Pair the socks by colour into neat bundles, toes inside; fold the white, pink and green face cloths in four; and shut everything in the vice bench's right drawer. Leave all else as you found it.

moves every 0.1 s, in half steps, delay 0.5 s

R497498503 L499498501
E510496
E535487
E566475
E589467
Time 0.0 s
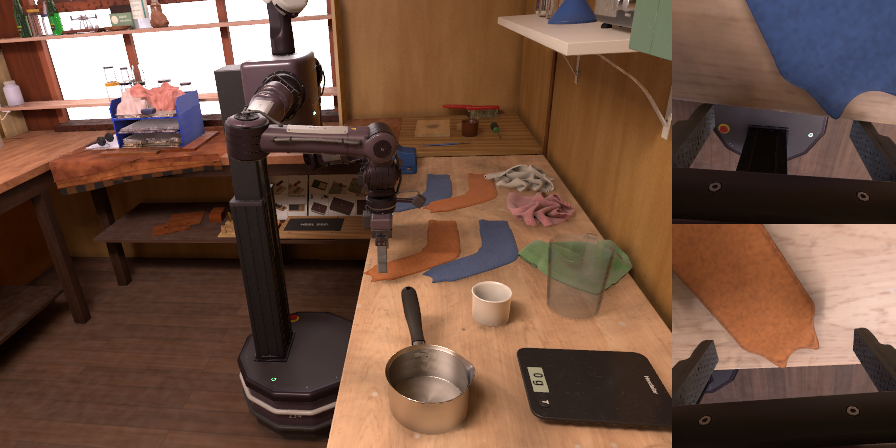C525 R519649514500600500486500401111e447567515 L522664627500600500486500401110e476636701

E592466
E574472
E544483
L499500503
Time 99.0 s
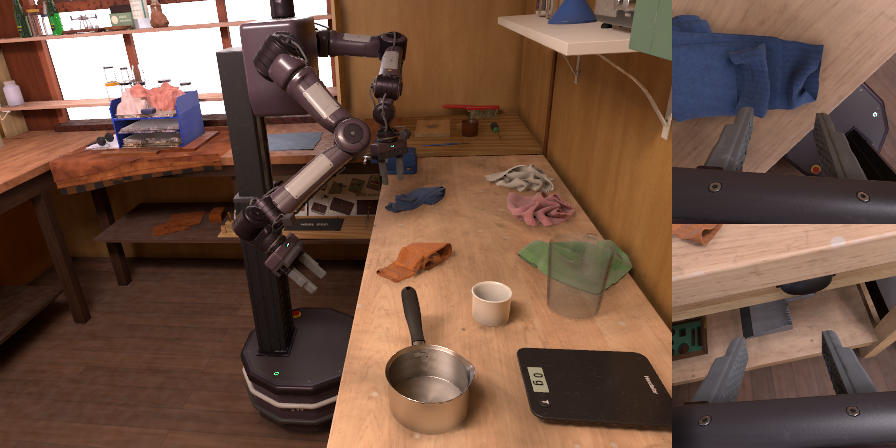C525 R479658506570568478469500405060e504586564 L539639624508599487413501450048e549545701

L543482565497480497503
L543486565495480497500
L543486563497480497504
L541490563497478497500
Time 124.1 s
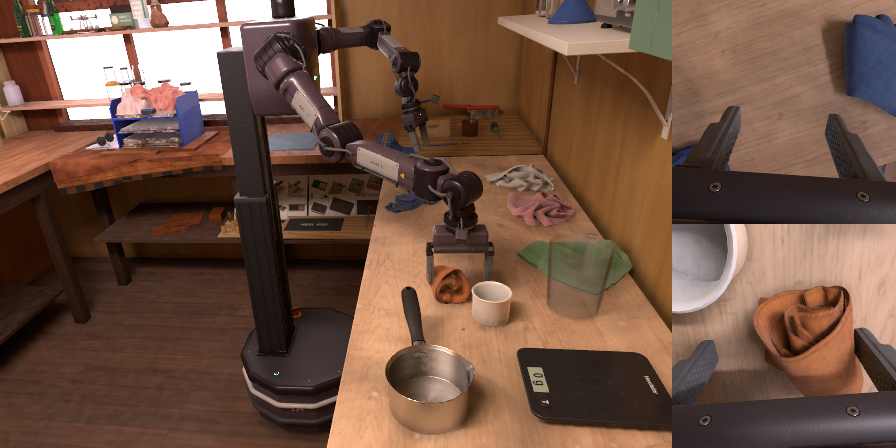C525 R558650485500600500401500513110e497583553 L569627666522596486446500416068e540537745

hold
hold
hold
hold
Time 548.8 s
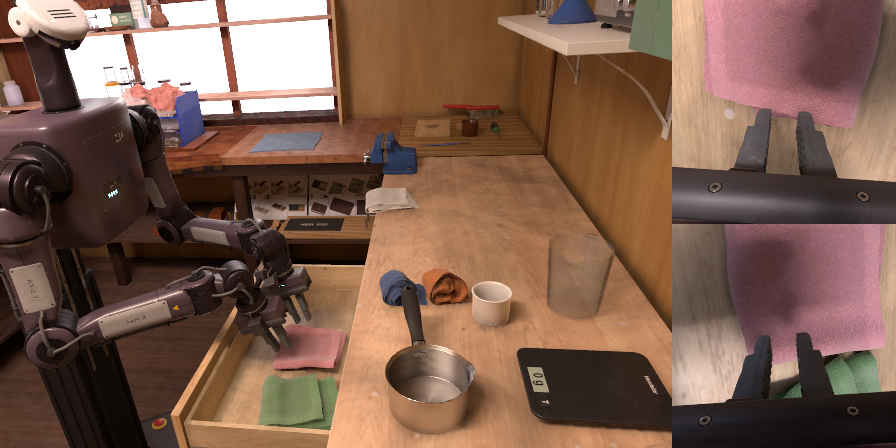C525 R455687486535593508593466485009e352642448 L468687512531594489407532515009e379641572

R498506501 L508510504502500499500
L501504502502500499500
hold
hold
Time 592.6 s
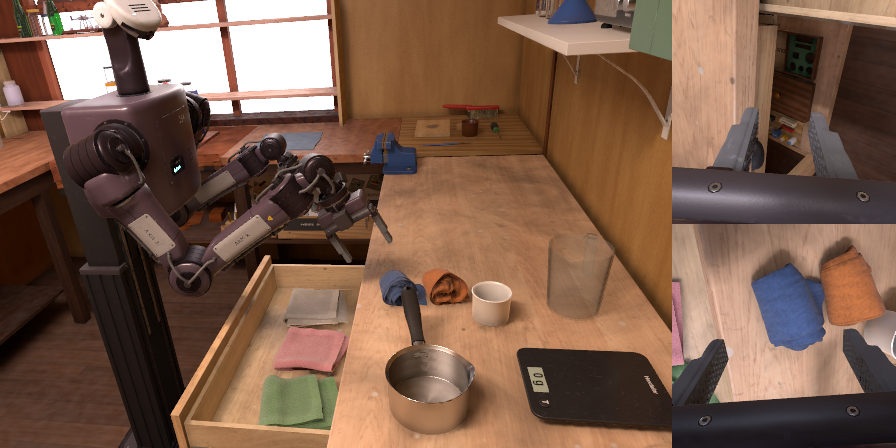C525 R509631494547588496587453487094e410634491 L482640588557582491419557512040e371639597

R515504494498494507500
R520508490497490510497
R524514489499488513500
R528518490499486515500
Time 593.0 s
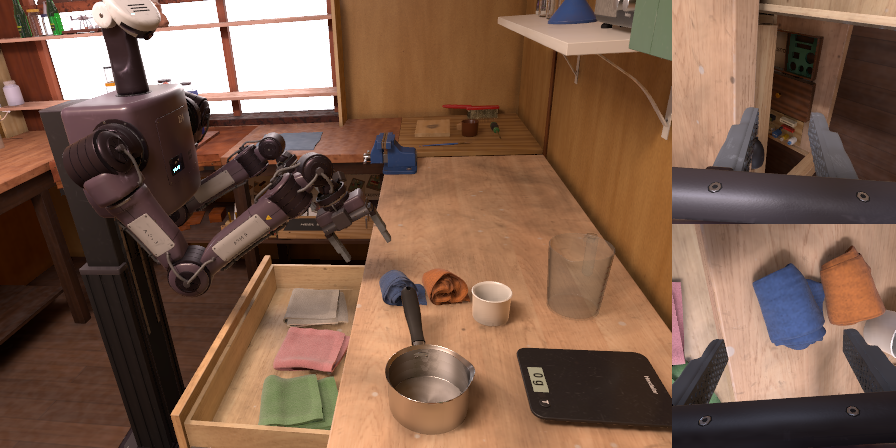C525 R509631494547588497588453487094e410634491 L481640588557582491419558512040e370638597

R528522494499486515500
R522528496499490515500
R516534496499492513500
R512536498498492511500
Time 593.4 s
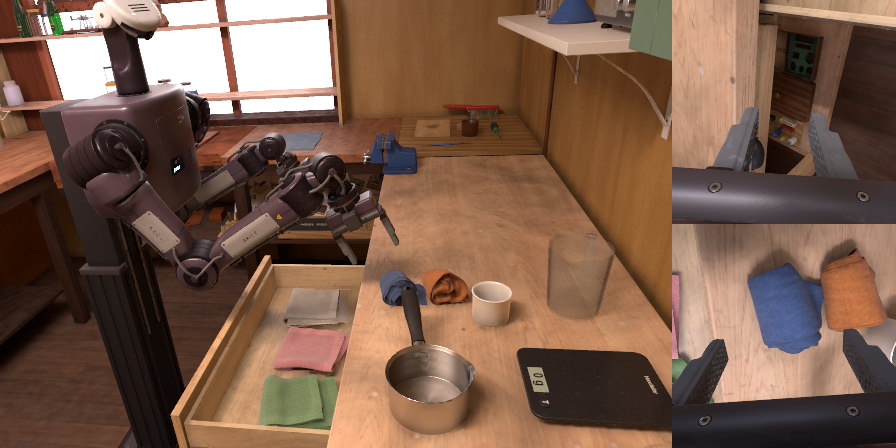C525 R514633492539592498592460494091e416630493 L481640588557582491419558512040e370638597

R510538498499496509497
R508538499501498508500
R506538500500498506500
R506538500498500507500
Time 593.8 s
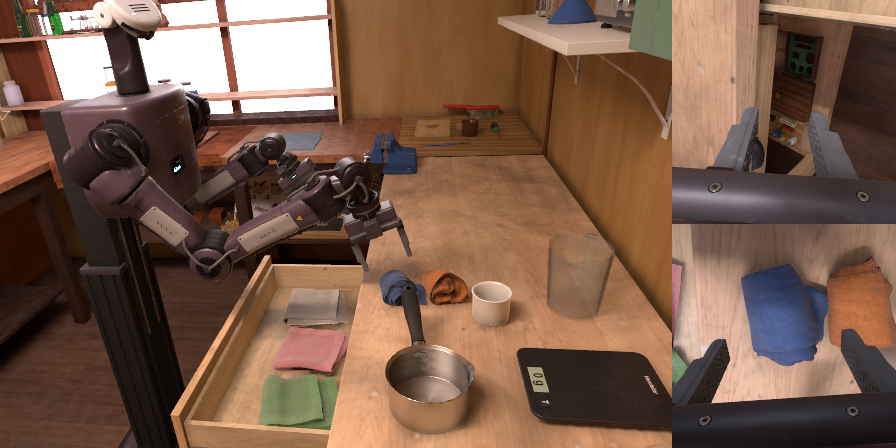C525 R519639491529596501596471502091e422626493 L481640588557582491419558512040e370638597

R502536499498500507500
R502530499500500504500
R500520500
R498510501
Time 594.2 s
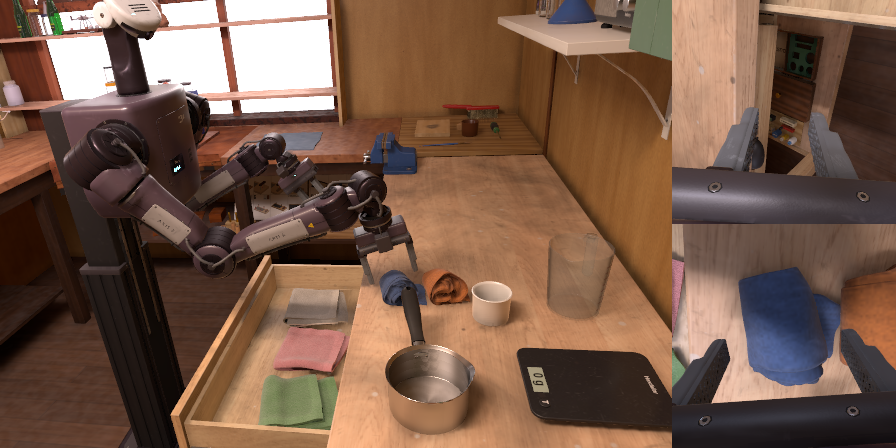C525 R522649491522598501597478505091e425624491 L481640588557582491419558512040e370638597

hold
R498500501
hold
hold
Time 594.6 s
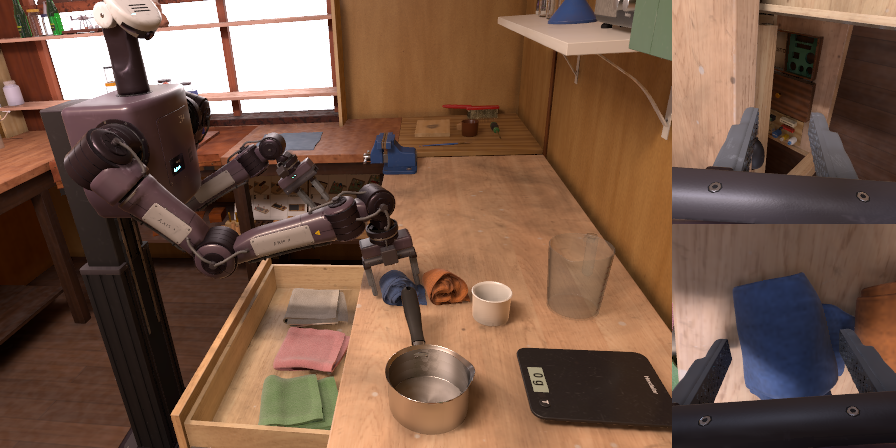C525 R523656491518598501598482505088e426623489 L481640588557582491419558512040e370638597

R497498499
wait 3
R497498499501500502489
R497500499501500502477
hold
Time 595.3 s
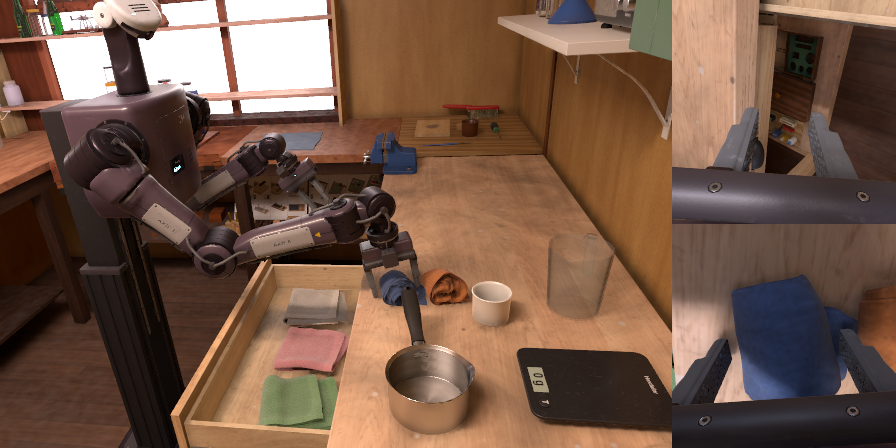C525 R523657491518598501598482505088e426623489 L481640588557582491419558512040e370638597

R498500501500500500465
R498500501
hold
R497500499
R497500499500500500490
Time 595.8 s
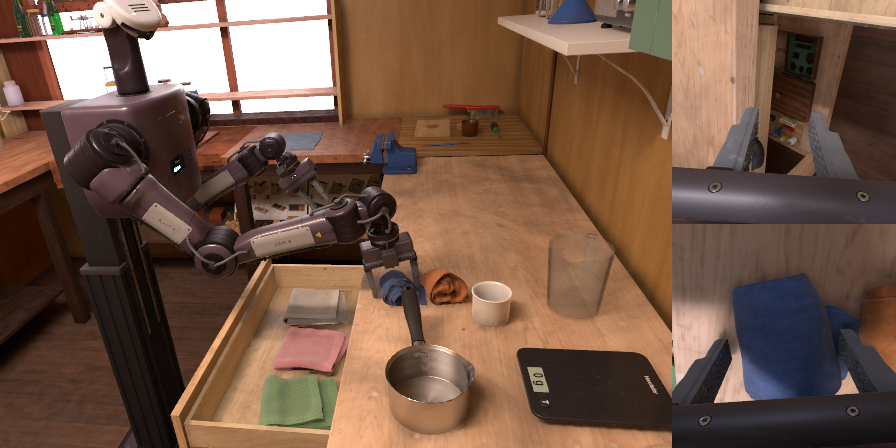C525 R523657491517599501598483505088e426623489 L481640588557582491419558512040e370638597

R497500499500500500490
R498500501500500500497
hold
hold
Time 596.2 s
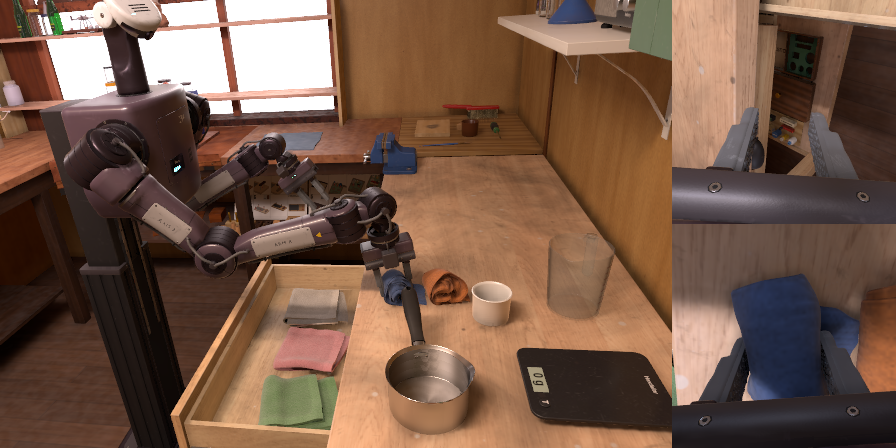C525 R523657491517599501598483505053e426623489 L481640588557582491419558512040e370638597

R497498499
hold
hold
R498500501499500498490
hold
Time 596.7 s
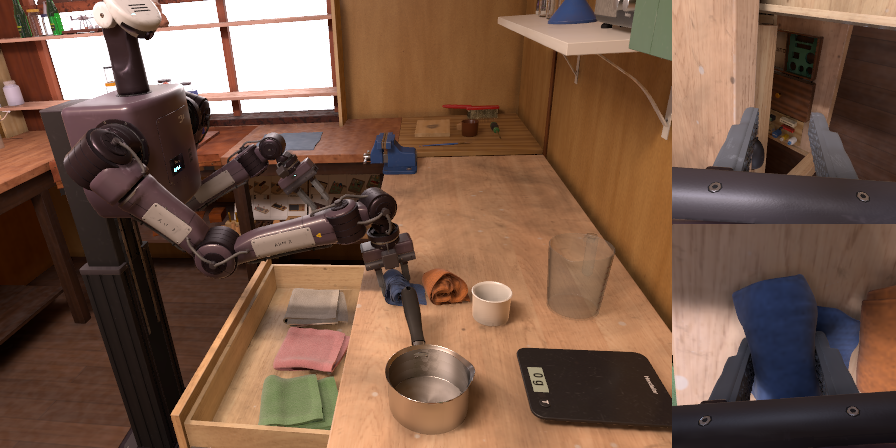C525 R523657491517599501598483505043e426623489 L481640588557582491419558512040e370638597

R497498499500500500497
R497498499
hold
R498500501502500499490
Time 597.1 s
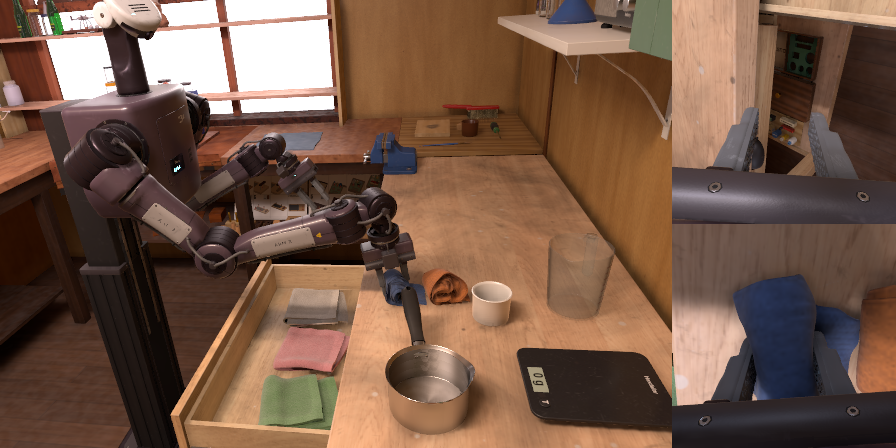C525 R523657491517599501598483505031e426623489 L481640588557582491419558512040e370638597

hold
hold
R497498499500498500490
R497500499500498500490
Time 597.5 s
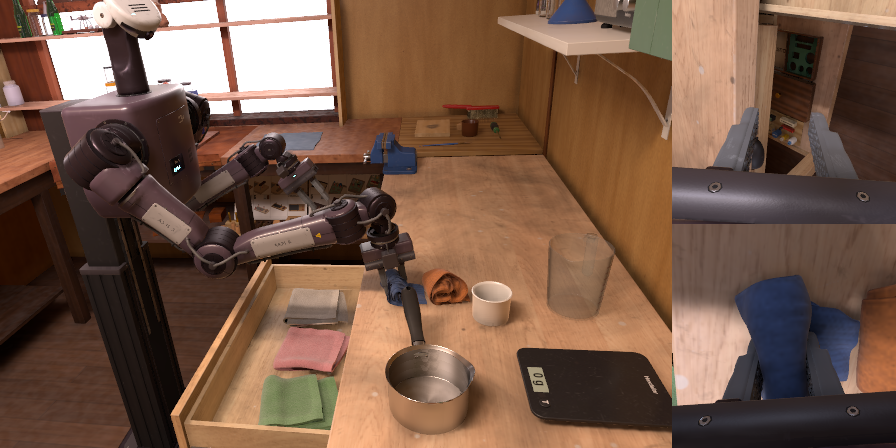C525 R523657491517599501598483505030e426623489 L481640588557582491419558512040e370638597

R498500501500500500490
R498500501500500500490
R497498499500500500490
hold
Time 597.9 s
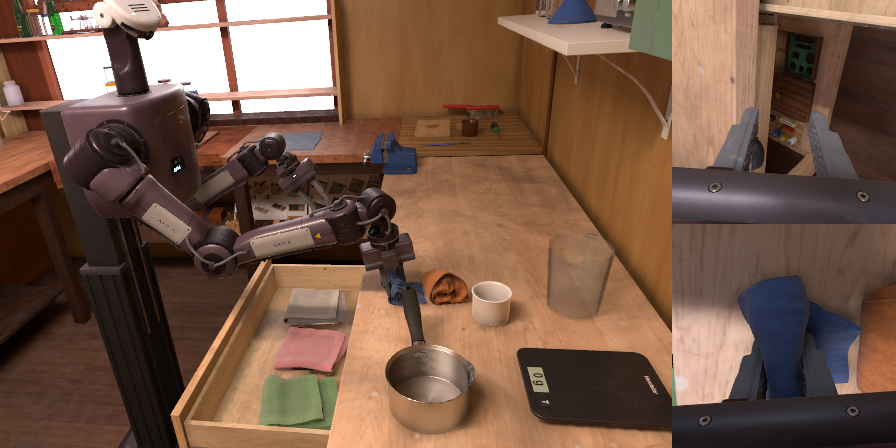C525 R523657491517599502598483505021e426623489 L481640588557582491419558512040e370638597

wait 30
R498492501499500498500
R498484501499500496500
R496470500500500494500
R493458498499502492500
R489446500500502487500
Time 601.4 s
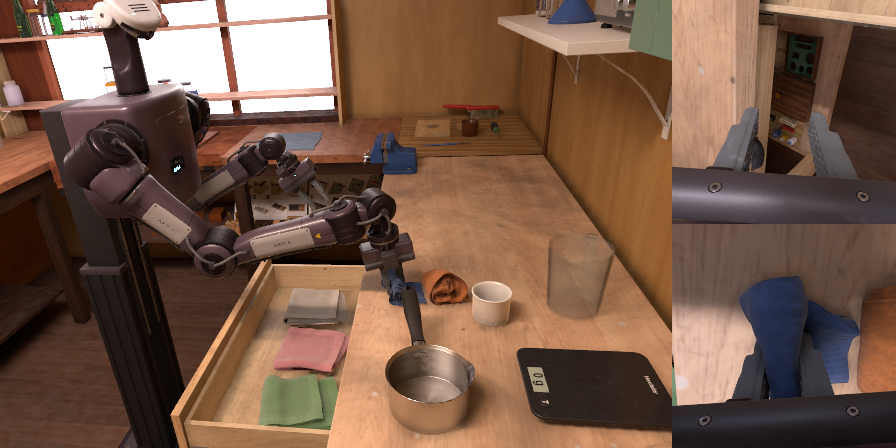C525 R523657491517599502598483505020e426623490 L481640588557582491419558512040e370638597

R485442499500502483500
R479442495499504481500
R469448492499506481500
R462456489500506483500
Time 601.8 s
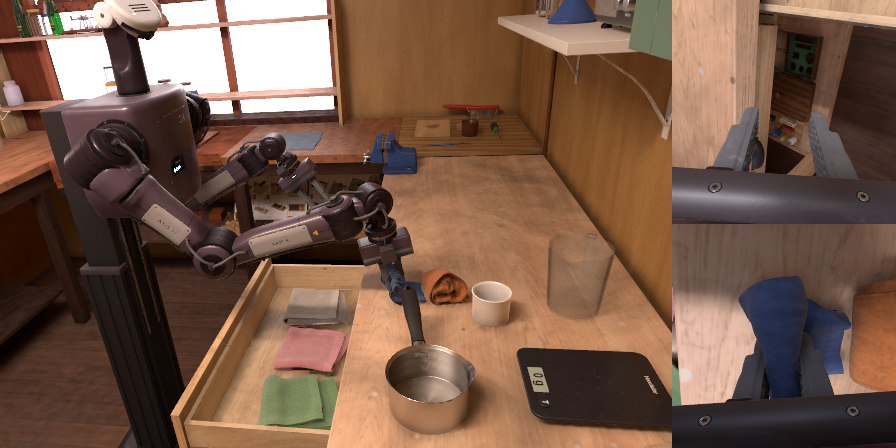C525 R523653491521598501598479505020e425624490 L481640588557582491419558512040e370638597

R456468484501506487500
R449484478502506493500
R443498474499506498500
R443504472498506501500
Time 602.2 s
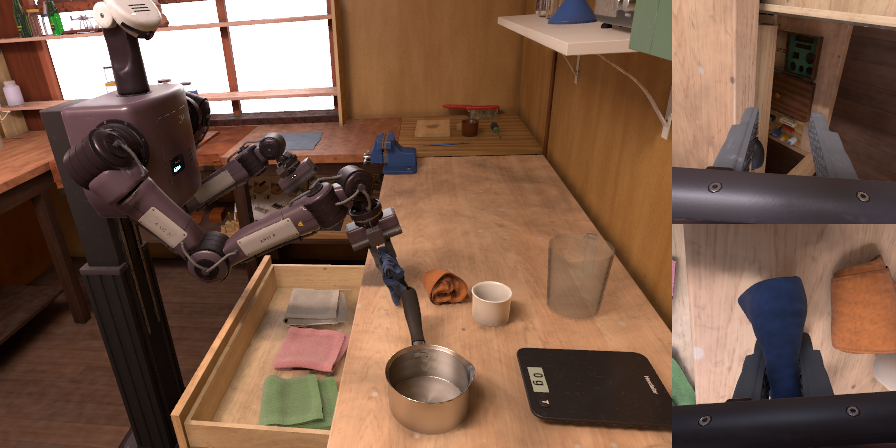C525 R518639490535594500594465502020e419628492 L481640588557582491419558512040e370638597

R444506470501506502500
R446508469501506504500
R446510469
R446512469499504503500e462514501
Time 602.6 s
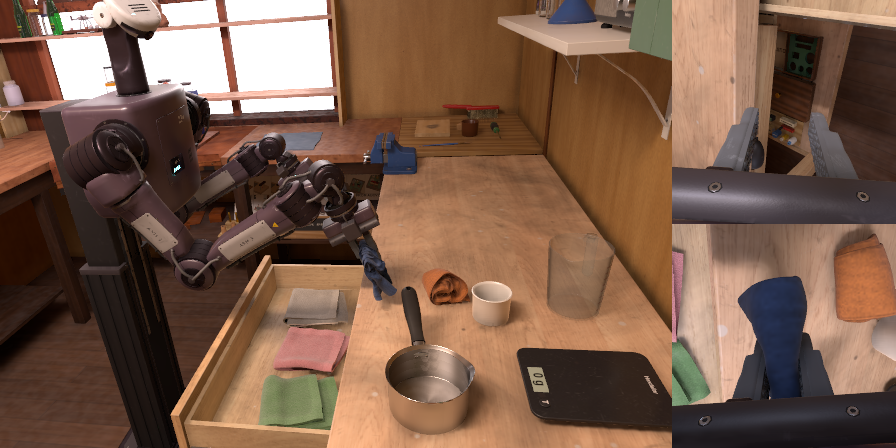C525 R509635486540592499591460498020e413632494 L481640588557582491419558512040e370638597

R446512469500506504500e460514491
R447512471e463512497
R447516471501504504500
R447520473500504506500
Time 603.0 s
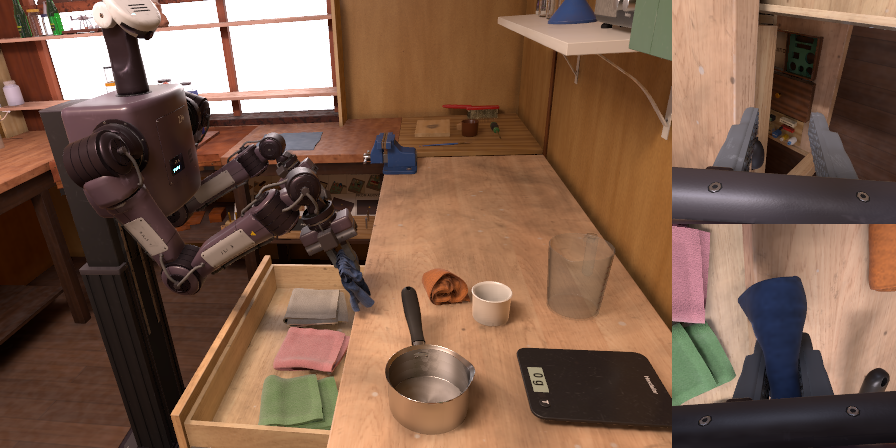C525 R495637478538592497592461494020e403637497 L481640588557582491419558512040e370638597

R448524474501504508500e466506500
R450530474502504510500e463506492
R452534473502504510500
R453536477502504510500
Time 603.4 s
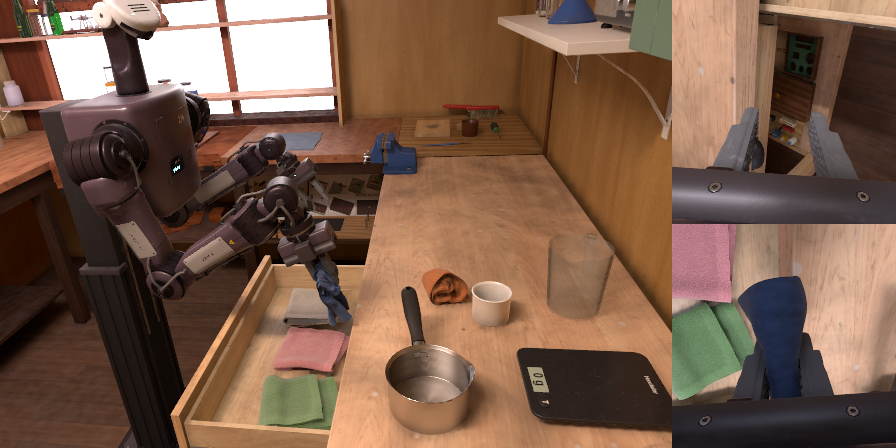C525 R485640472536593496593464491020e396639497 L481640588557582491419558512040e370639597

R456538480502504510500
R458542479500502513500
R458546479501502515500
R461546480501502515500
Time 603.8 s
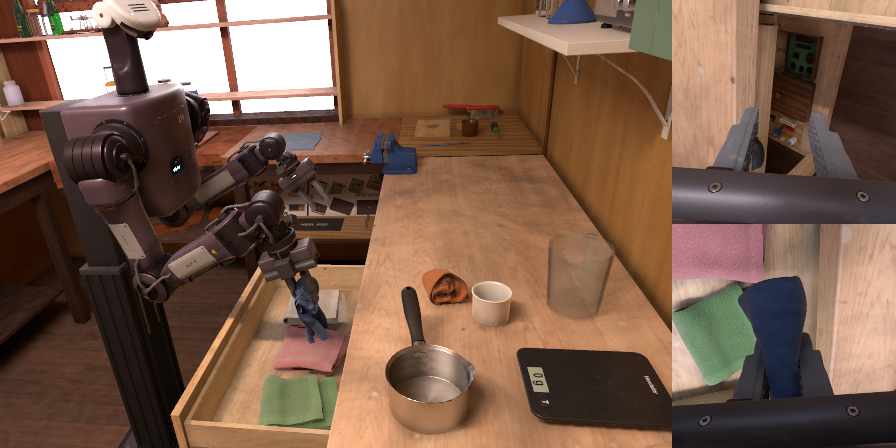C525 R473647466529596496595471488020e386641498 L481640588557582491419558512040e370638597

R463546482502502512500
R467542485502502512500
R472538489502502512500
R481526490501502508500
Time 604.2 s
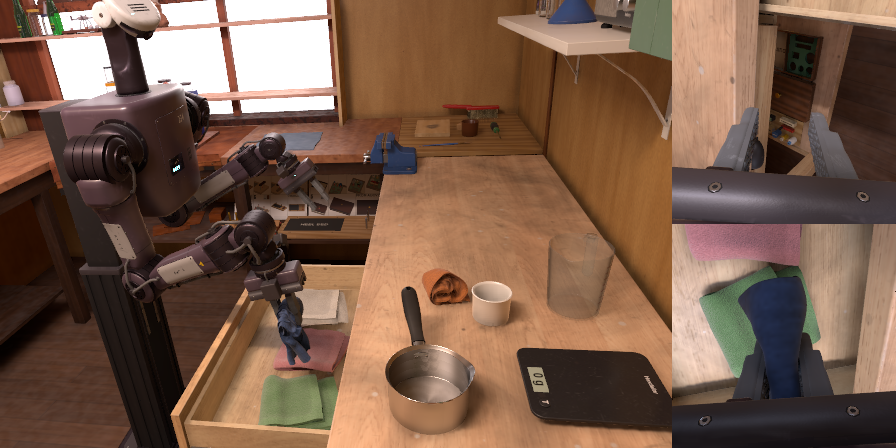C525 R465655462521598497597478487020e381641499 L481640588557582491419558512040e370638597

R487514494500500504500
R493506498499500503500
hold
hold
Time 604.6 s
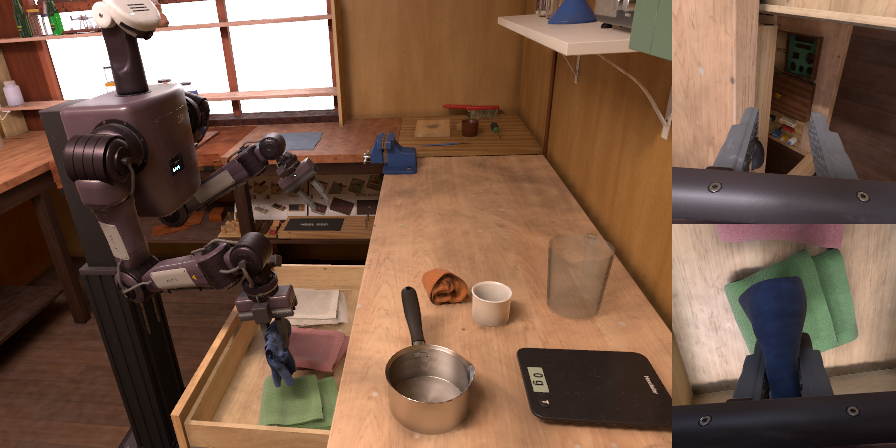C525 R457666457511599498598489485020e376641499 L481640588557582491419558512040e371638597

hold
hold
R499498503
hold
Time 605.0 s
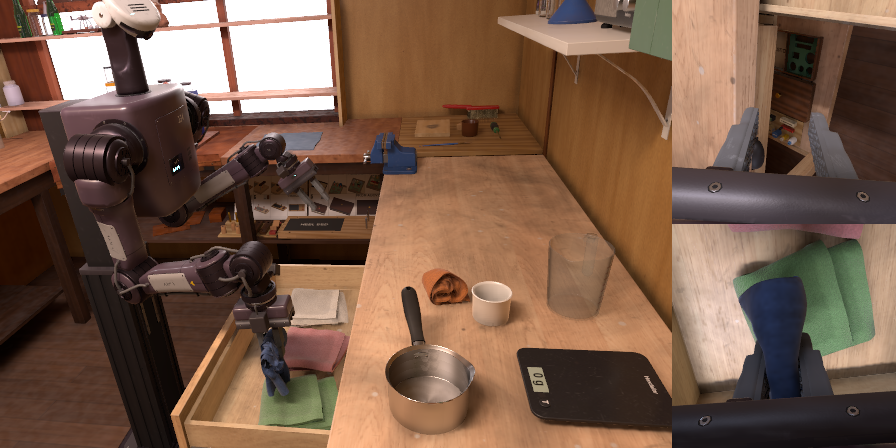C525 R455669456509600498598491485020e375641499 L481640588557582491419558512040e371638597

hold
R498498501
hold
hold
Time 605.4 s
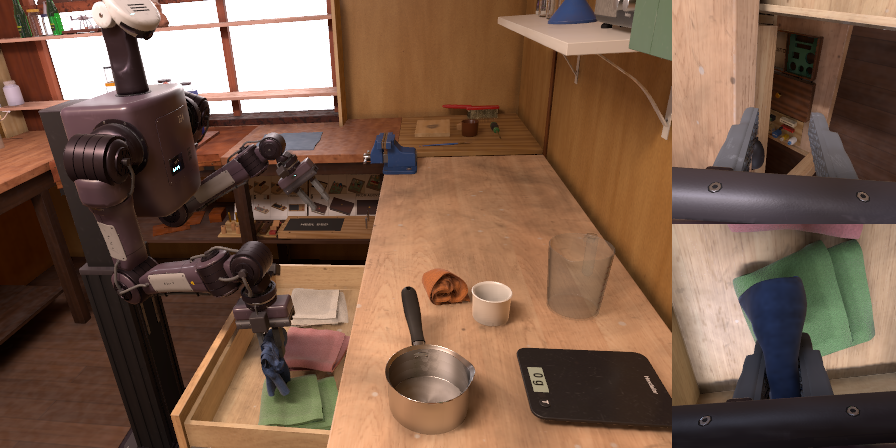C525 R455669457509600498598491485020e375641499 L481640588557582491419558512040e371638597

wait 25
R497502499501500504500
R494508500502500506500
R489518498503500508500
R484526497502502510500
R482526498502502512500
R478526499502500512500
R477524502502500510500
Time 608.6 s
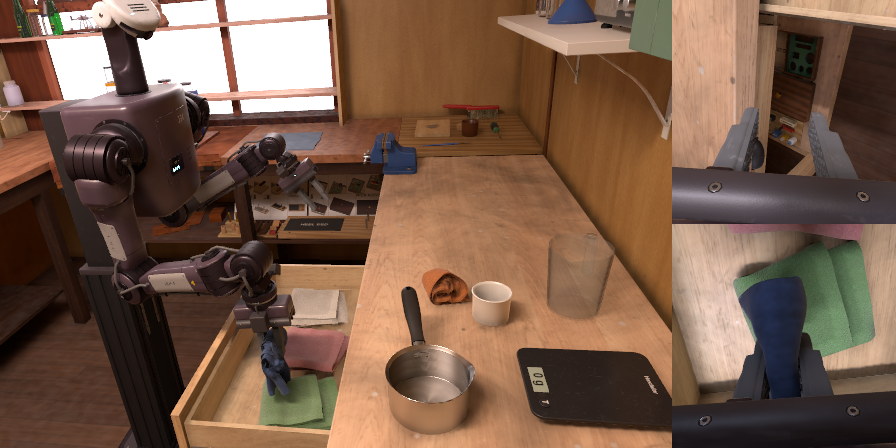C525 R455669457507600498599492485019e376641498 L481640588557582491419558512040e371638597

R475524503501500508500
R474522503501500508500
R472520504501500508500
R472518504501500508500
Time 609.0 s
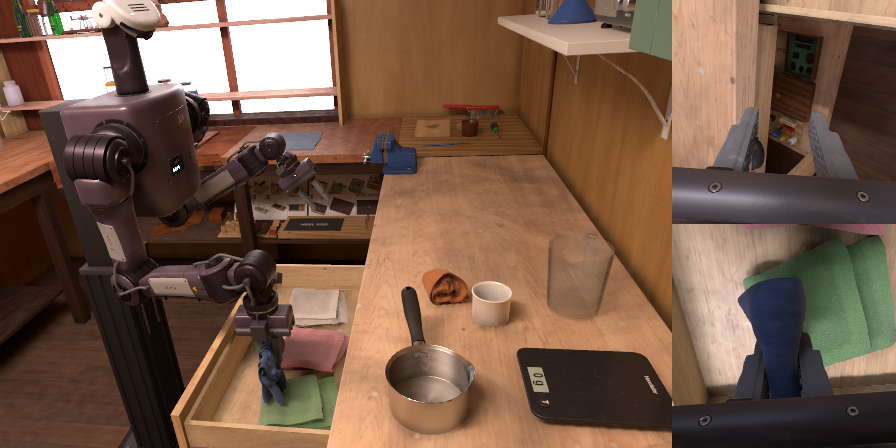C525 R452675456500600500599500484019e375641497 L481640588557582491419558512040e371638597

R472518504501500508500
R472520504502500510500
R474520503502500510500
R472520504501500508500
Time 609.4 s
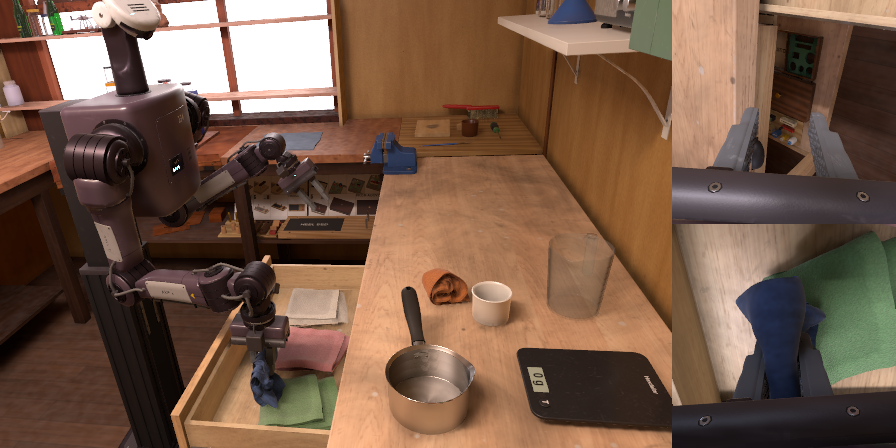C525 R448680457494600501599506484019e372641497 L481640588557582491419558512040e371638597

R472520504501500508500
R474520503502500510500
R475522503502500510500
R475524503503500508500
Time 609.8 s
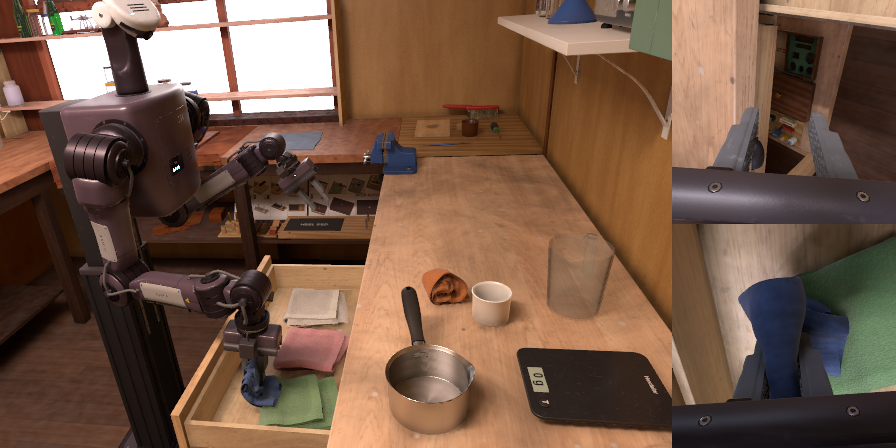C525 R441685457487599502598513485019e368641497 L481640588557582491419558512040e371638597

R476522505503500508500
R482516504500500506500
R490508502500500504500
R494502500
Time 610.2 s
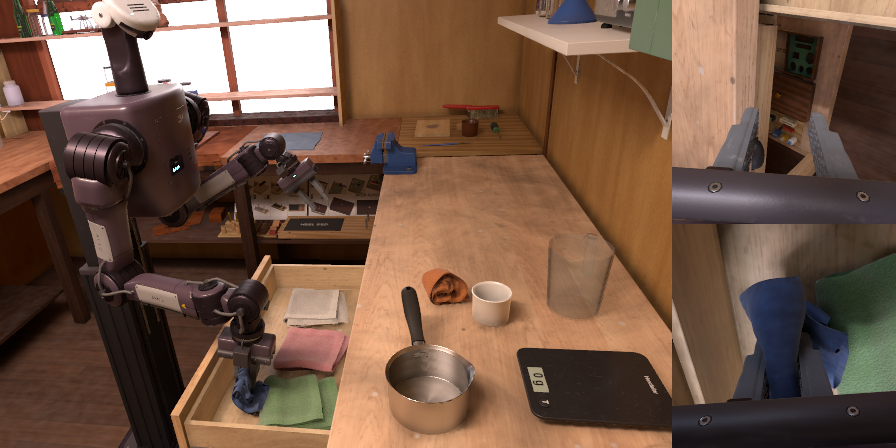C525 R435690458481598503597519485019e365641497 L481640588557582491419558512040e371638597

hold
R498500501
hold
hold
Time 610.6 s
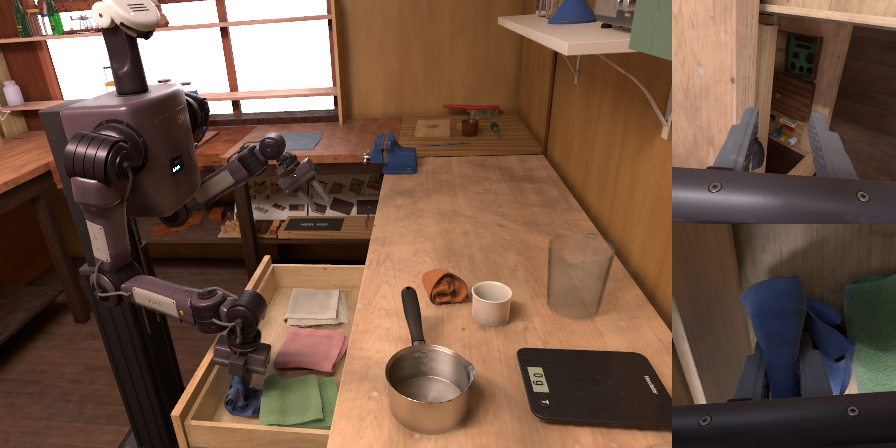C525 R431694459476597504596524485019e364640496 L481640588557582491419558512040e371638597

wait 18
R500500500500500500510
R504500500499500498513
R506500500
R506498500499500496522
R508498499498500494500
R508498499500500494509
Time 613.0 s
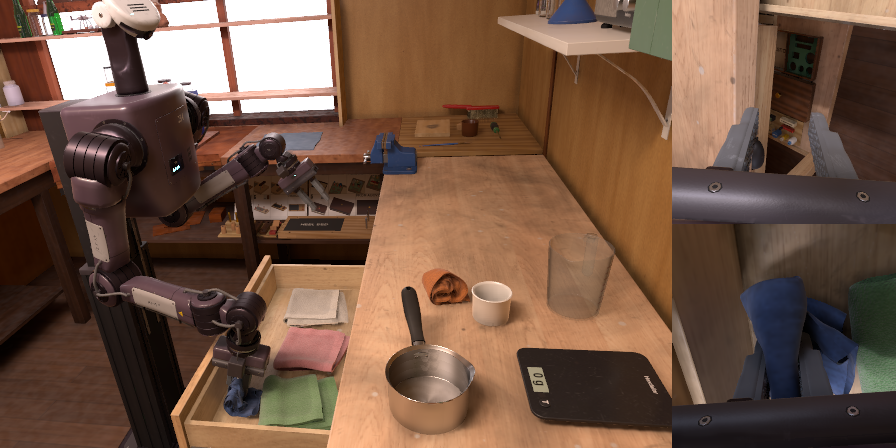C525 R431695459476597504596524485019e364640496 L481640588557582491419558512040e371638597

R508496499500500494500
R508494499500500494509
R508494499498500494500
R508494499497500492509
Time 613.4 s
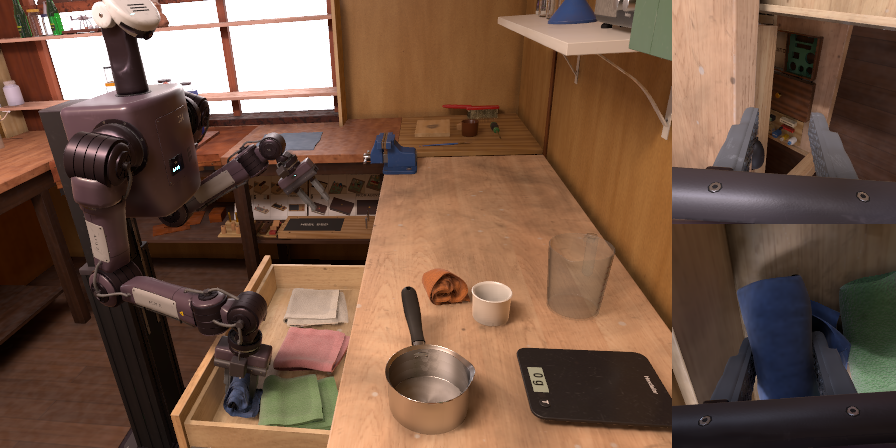C525 R433695458478598503596522485041e364640496 L481640588557582491419558512040e371638597

R506492500499500492500
R506492500500500494509
R506492500500500494500
R506492500498500494508
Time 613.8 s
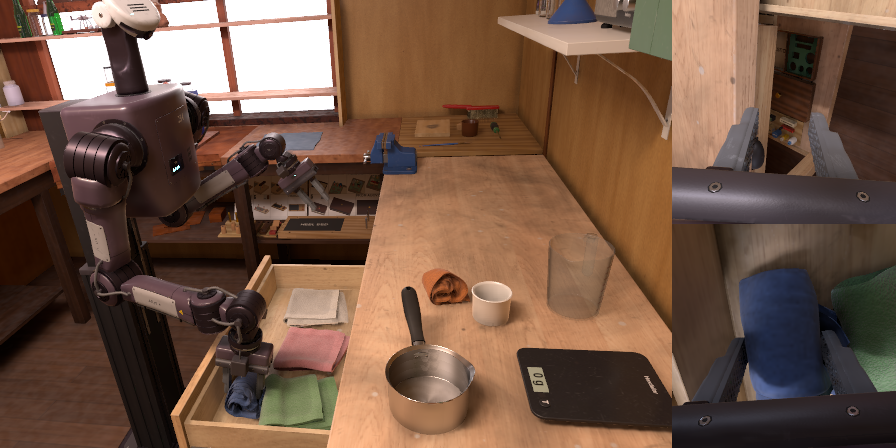C525 R435694458483599503597517485060e364640497 L481640588557582491419558512040e371638597

R504494500
R502496499
R502496499
hold
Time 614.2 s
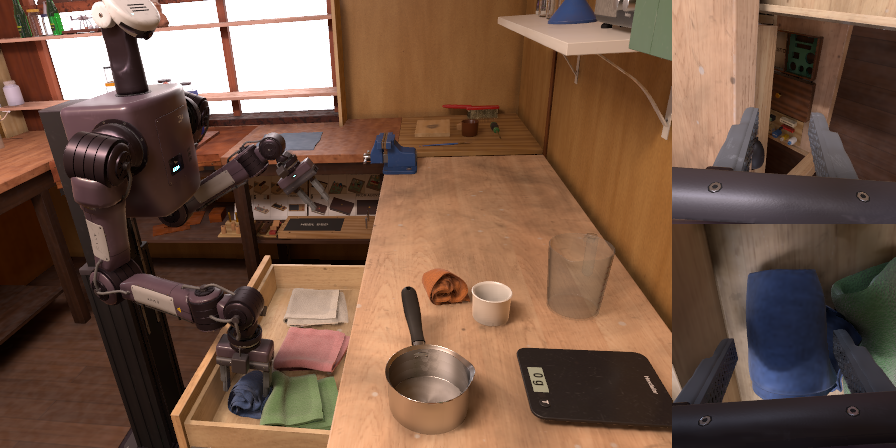C525 R437693458488599502598512485078e364640498 L481640588557582491419558512040e371638597

hold
hold
hold
hold
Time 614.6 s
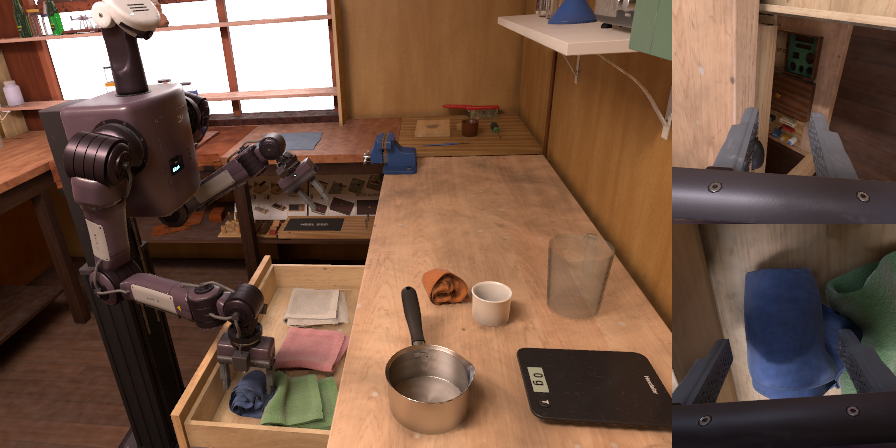C525 R438691458490599501598510484086e364640498 L481640588557582491419558512040e371638597

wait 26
R494500502502500499493
R491500503502500499486
R491498503
R492494501
R494492500
R497490499
R500484500
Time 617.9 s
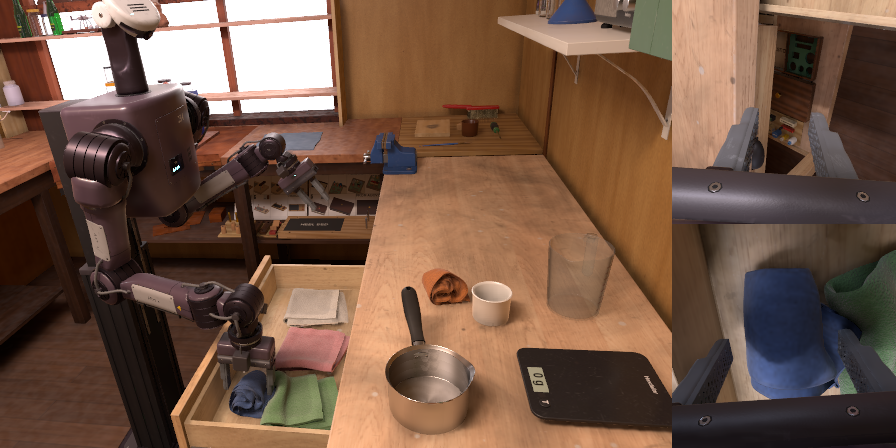C525 R437692458490599502598510485086e363640499 L481640588557582491419558512040e371638597

R500476500500498496500
R502470499
R503466501499500496503
R504460500498502494500e498500501
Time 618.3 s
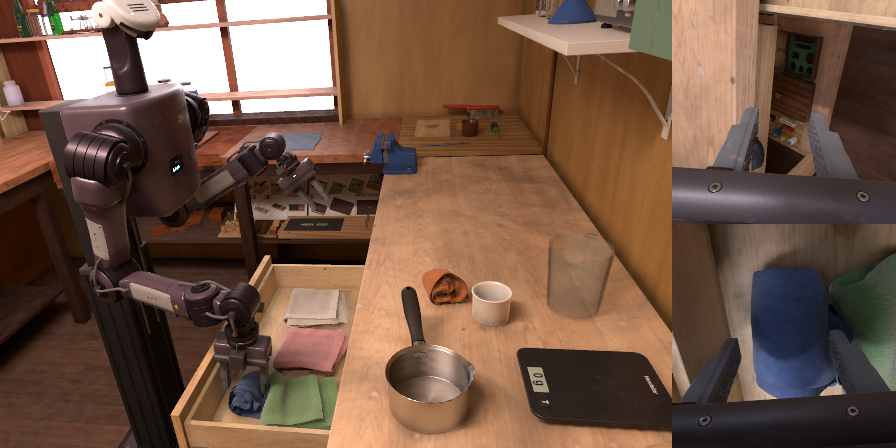C525 R436690458490599502598510484072e363640500 L481640588557582491419558512040e371638597

R506458500499500492505e496500500
R510460498498500490500e500502500
R515462499498500490507e506502498
R518466498499500492500e511502496
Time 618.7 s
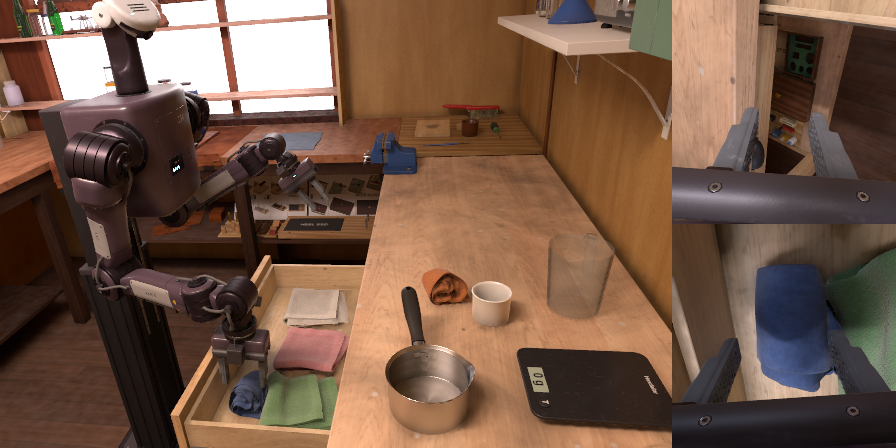C525 R437685458492600502599508485072e364639502 L481640588557582491419558512040e371638597

R520472497499500492500
R518482498499500492500
R515488499
R506494500499500498500
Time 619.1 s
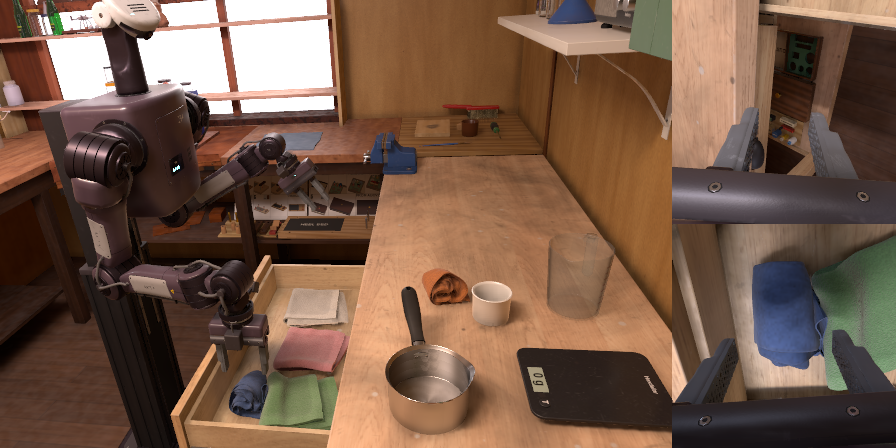C525 R438677458498600501599502485077e363640502 L481640588557582491419558512040e371639597

R500498500
hold
hold
hold
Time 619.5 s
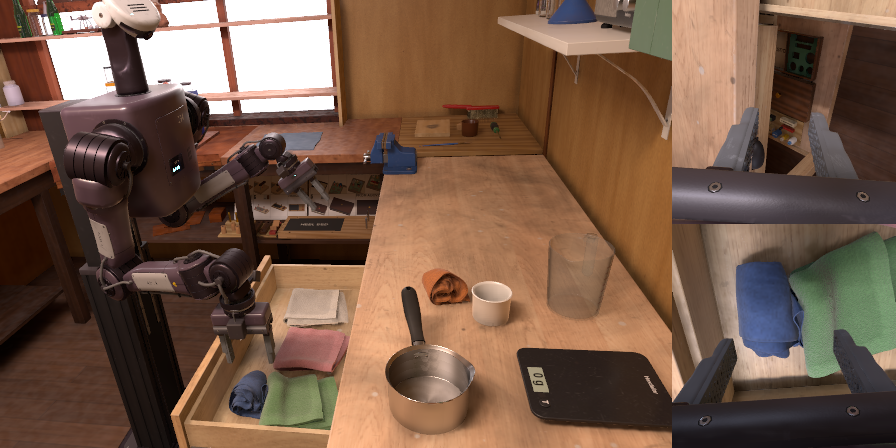C525 R443671457504600500599496485079e366640502 L481640588557582491419558512040e371639597

R504500499499498498497
R509502497
R517506494500494500500
R523510492500490500500
R526514490500490500486
R524516491498490501480
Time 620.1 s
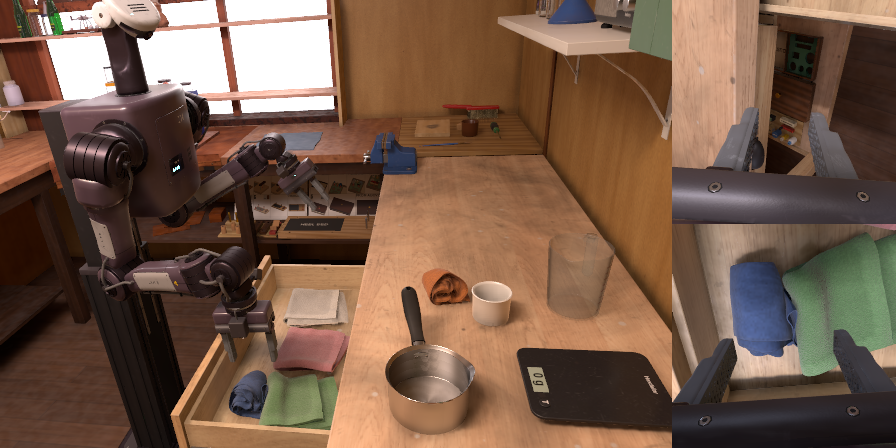C525 R444671457505600500599495485079e366640502 L481640588557582491419558512040e371638597

R523516492497490499500
R521518492499490498497
R521520492500492500500
R519522493500492500497
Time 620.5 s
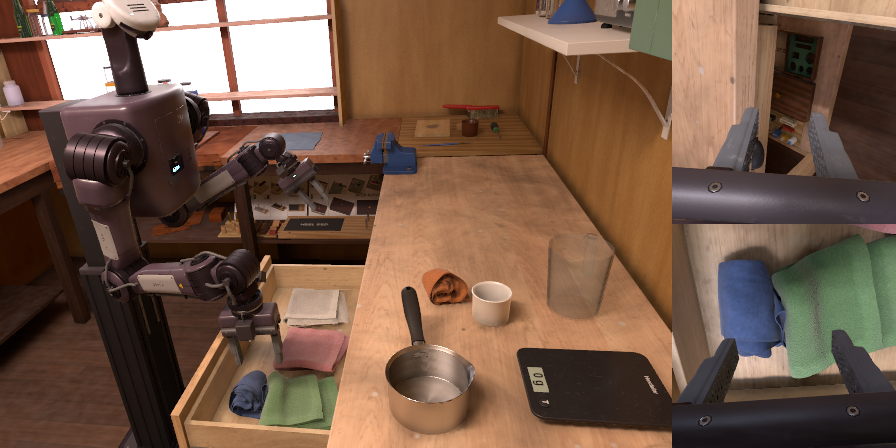C525 R448673455505600500599495491069e371641499 L481640588557582491419558512040e371639597

R518524496500492500500
R514526497501492502500
R511526496
R509528497498496501500
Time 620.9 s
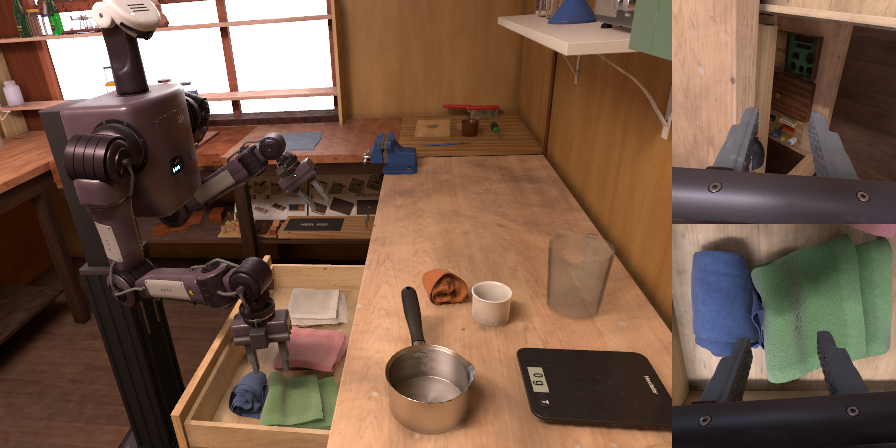C525 R454677453505600500600495498053e375641496 L481640588557582491419558512040e371638597

R504530500
R500532500
R498530501
R498528501
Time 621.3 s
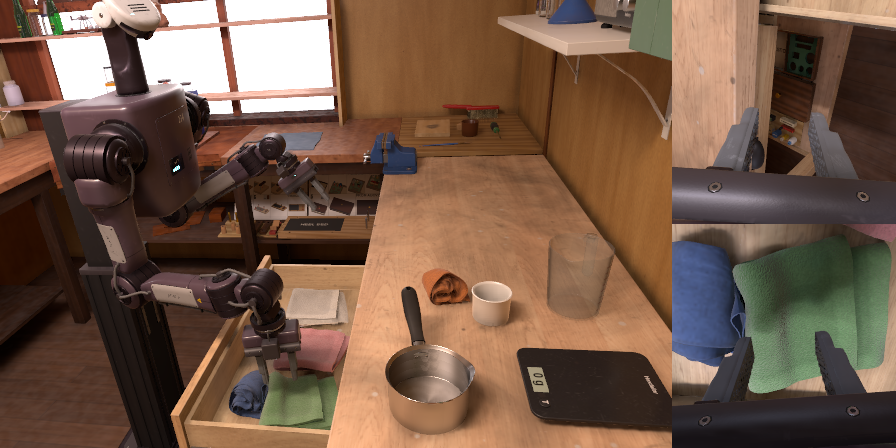C525 R457682452504600500600496503050e377642494 L481640588557582491419558512040e371638597

R498522501
R498514501
R499508503
R499506503
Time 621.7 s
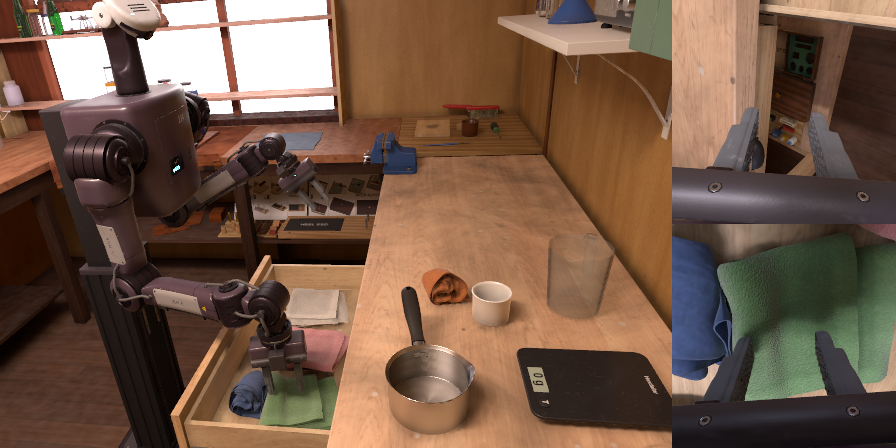C525 R459690452504600500600496505050e376642492 L481640588557582491419558512040e371638597

R498506501502500499497
R500506500502500499509
R500508500
R498508501
